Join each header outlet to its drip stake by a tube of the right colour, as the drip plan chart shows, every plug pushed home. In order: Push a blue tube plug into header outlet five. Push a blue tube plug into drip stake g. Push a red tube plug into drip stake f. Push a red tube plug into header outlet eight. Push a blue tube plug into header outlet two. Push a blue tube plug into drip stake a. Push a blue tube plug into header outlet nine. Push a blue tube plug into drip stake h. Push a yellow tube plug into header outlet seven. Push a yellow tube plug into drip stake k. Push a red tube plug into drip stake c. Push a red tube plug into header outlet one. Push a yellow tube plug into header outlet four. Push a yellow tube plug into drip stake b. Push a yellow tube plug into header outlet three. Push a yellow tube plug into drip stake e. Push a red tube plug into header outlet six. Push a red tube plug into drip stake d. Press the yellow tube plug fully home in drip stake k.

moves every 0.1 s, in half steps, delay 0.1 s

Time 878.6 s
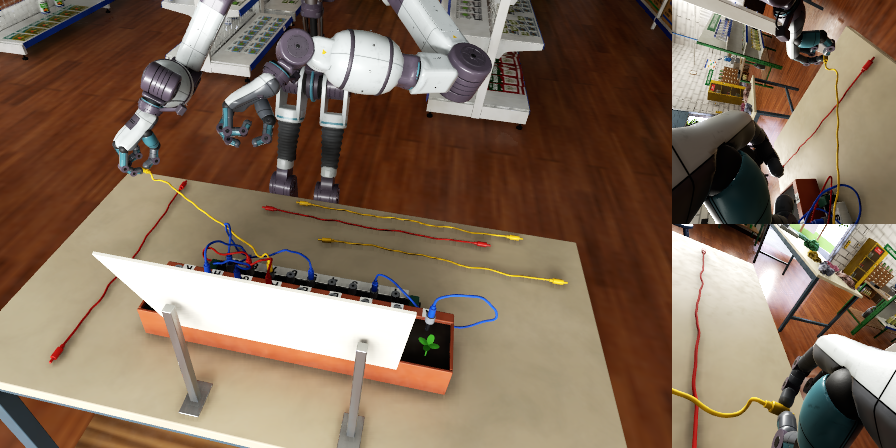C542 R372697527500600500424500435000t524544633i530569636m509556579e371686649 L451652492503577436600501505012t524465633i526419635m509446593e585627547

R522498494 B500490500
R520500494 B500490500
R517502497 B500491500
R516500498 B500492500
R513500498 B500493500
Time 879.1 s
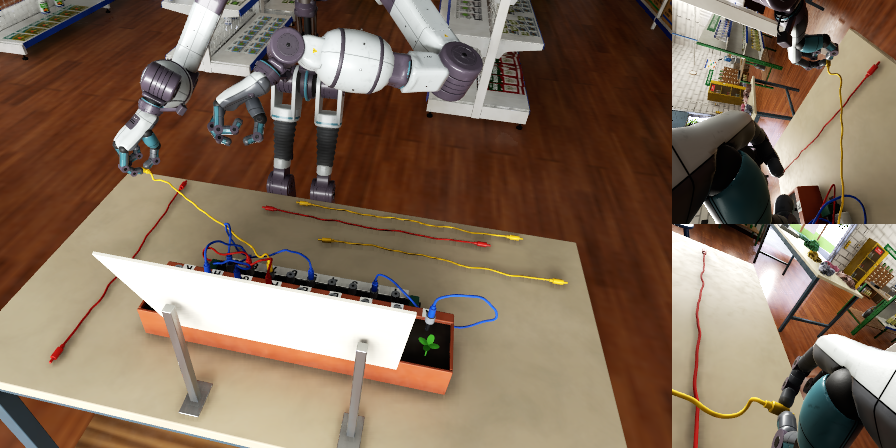C542 R372697526500600500424500435000t524544633i530569636m509556579e369687648 L446652493503577436600501505012t524465633i526419635m509446593e580627549

R513500498 B500494500
R511500497 B500495500
R510500498 B500496500
R507500498 B500497500
B500498500
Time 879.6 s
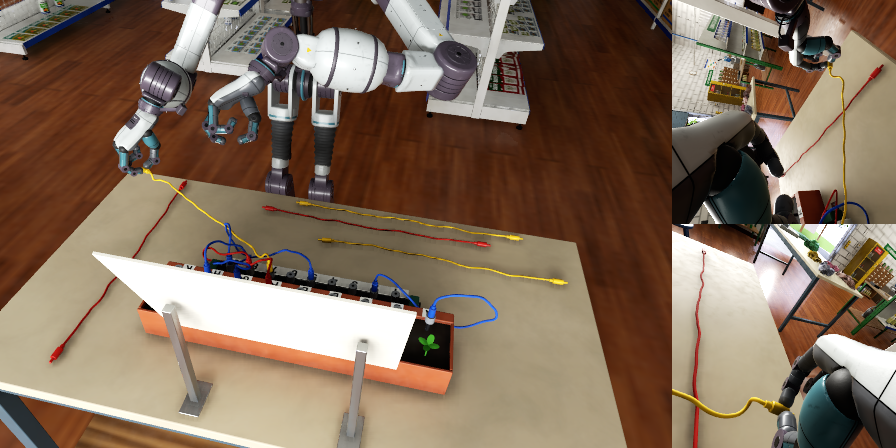C542 R372697527500600500424500435000t524544633i530569636m509556579e368687647 L443652494503577436600501505012t524465633i526419635m509446593e577627549

hold
hold
hold
R500494500
R500484500
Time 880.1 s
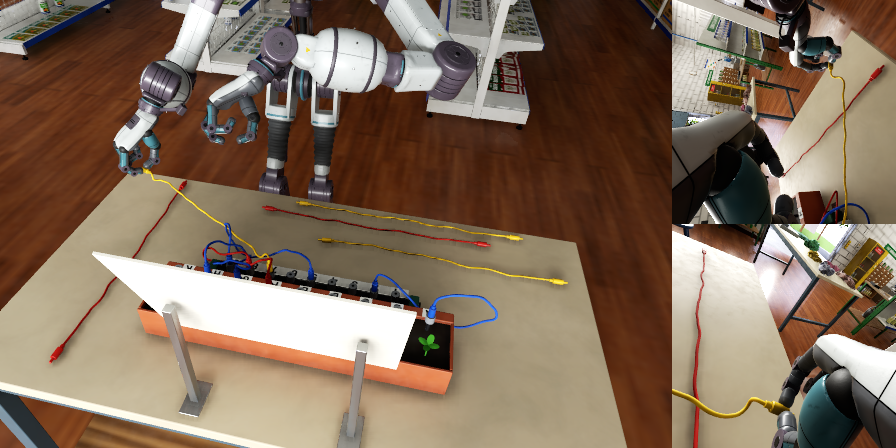C542 R372697527500600500424500435000t524544633i530569636m509556579e368687647 L442652494502577436600501505012t524465633i526419635m509446593e577627549

R501470496498498496500 L492496503
R504462493497496492500 L485494507
R504464490493492485500 L473490511
R504472490490488476500 L464486515
R504480490488486469500 L455482518
